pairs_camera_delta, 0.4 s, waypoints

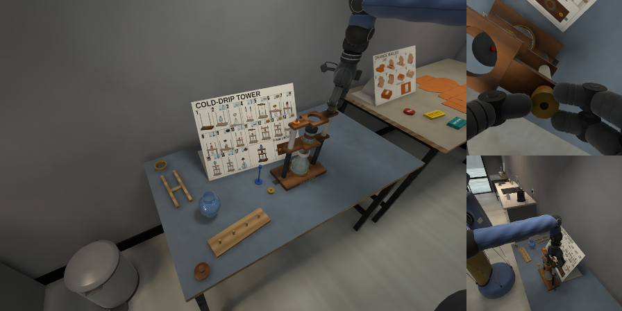R 390 -187 837, 1 73 68, 54 -58 61, 19, tips 0 -23 159, 15 18 160, -15 18 160. Base. Head -10 43. Camera 773, 0 -73 -69

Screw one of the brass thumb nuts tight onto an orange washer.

position x=-4 y=+2 z=+0 rotation rx=+0.0 ry=-11.3 rz=-10.6 grip=+5 thumb thumb_x=+0 thumb_y=-3 thumb_z=+0 index index_x=+0 index_y=+3 index_z=+0 middle middle_x=+0 middle_y=+3 middle_z=+0 | base forward=+0 left=+0 turn_left=+0.0 | head pan=-0.2 tilt=+0.1
